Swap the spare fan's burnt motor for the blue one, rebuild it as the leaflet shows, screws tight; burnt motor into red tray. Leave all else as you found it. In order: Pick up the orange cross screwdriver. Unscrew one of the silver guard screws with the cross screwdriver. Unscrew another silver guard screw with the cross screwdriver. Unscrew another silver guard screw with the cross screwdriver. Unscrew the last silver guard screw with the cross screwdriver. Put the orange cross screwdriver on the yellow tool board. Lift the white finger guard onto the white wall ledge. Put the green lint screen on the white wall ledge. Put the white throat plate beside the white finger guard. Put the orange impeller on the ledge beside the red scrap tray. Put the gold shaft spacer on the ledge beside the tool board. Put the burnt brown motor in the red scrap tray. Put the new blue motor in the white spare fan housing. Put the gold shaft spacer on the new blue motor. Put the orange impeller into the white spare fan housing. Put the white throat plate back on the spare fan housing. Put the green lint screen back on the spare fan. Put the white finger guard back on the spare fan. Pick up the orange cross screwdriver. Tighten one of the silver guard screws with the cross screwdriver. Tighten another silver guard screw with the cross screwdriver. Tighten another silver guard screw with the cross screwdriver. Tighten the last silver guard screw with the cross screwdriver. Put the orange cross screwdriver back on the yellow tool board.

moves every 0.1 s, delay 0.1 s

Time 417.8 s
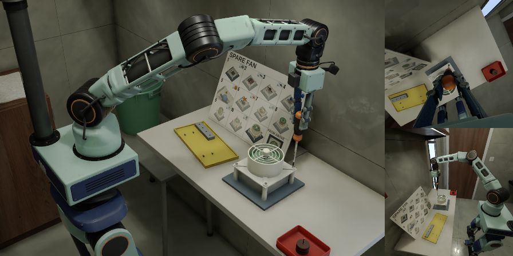C533 R581676536501600501537501407029e503595494

R500504500
R501507499500504500500
R501505500500525500500
R500502501500547500500
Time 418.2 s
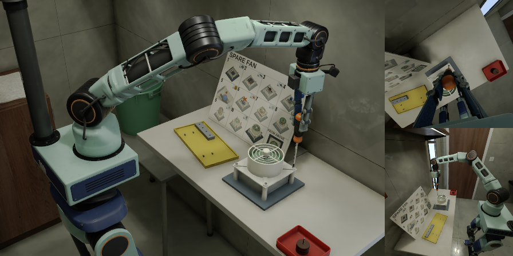C533 R581678536501600501529501404029e504595494

R500502501500557500500
R500502501500559500500
R500502501500559500500e499496511
R500502501500560500500
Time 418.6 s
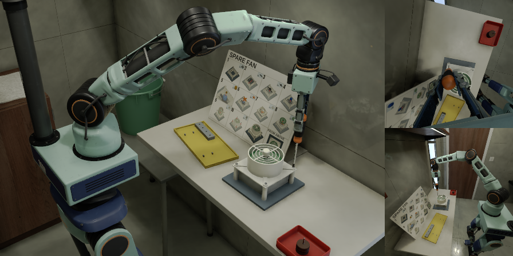C533 R581678536501600500448500415029e502592499

R500502501500560500500
R501502501500559500500
R501502501500559500500
R501502500500559500500
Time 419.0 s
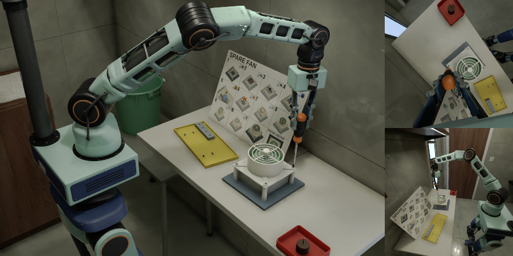C533 R581678537499600500401499488029e502590504

R500502500500560500500
R500502500500559500500
R500502500500559500500e499498508
R500502500500559500500
